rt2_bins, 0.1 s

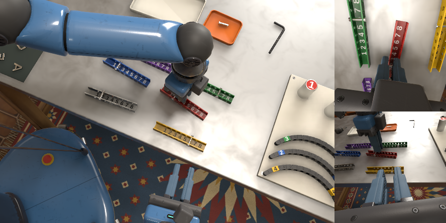R 440 -215 108, 61 68 -40, 76 -65 3, 17. L 539 -34 36, 0 0 -100, -90 -44 0, 10. Camera 346 -296 792, 17 29 -94, 90 -44 3

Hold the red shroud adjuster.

0 128 128 128 128 128 128 208 129 127 126 128 128 129 228
